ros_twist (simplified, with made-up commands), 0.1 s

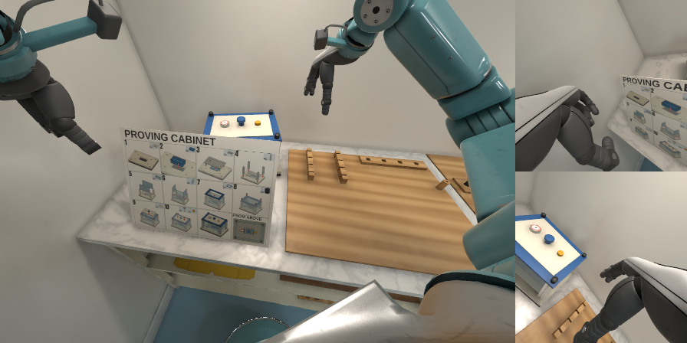R 521 -343 313, 0 0 -100, 96 -26 0, 96, tips 15 -12 123, 24 106 124, 7 106 125. L 458 140 344, 0 0 -100, -82 -58 0, 30, tips 16 -16 107, 16 -78 107, 6 -44 74. Base. Head -22 46. Camera 158 -30 505, 65 -26 -72, -37 -93 0

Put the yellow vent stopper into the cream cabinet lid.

finished: true
